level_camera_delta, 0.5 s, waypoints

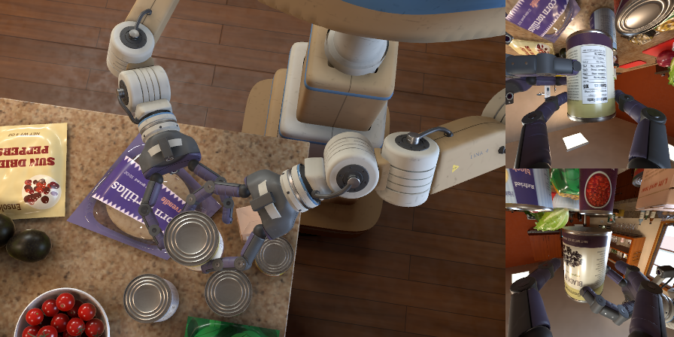R -78 811 126, 37 -1 -93, 93 0 37, 85, tips 0 -53 146, 0 48 147. L -68 776 106, -84 42 -33, 36 0 -93, 65, tips 0 44 146, 0 -38 146. Camera 1000, 1 97 26, 100 -1 0

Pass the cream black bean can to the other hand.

R505500484500500500469t500516500i500474497 L500499501500500500485t500466491i500551479
